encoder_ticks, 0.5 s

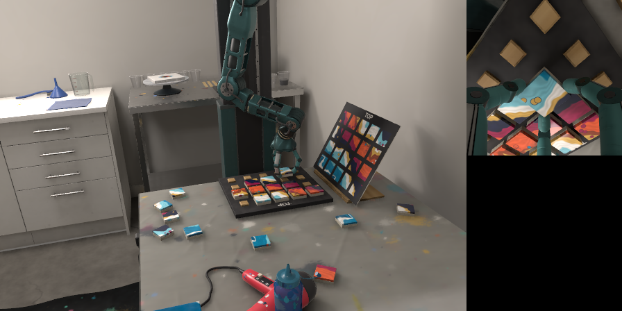R joints -57 -22 95 25 -105 39, 91 98 65, 0 0 -100, 95 31 0, 58, tips 0 -37 152, 32 19 152, -33 19 152. Torso joints 840. Base. Camera 1451 -321 705, -92 15 -37, 18 98 -6
1400,1796,3131,2329,857,2488,58,0,-37,152,32,19,152,-33,19,152,840,0,0,2048

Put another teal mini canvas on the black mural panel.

1400,1821,3038,2326,921,2464,43,0,-31,151,25,14,150,-24,14,150,840,0,0,2048
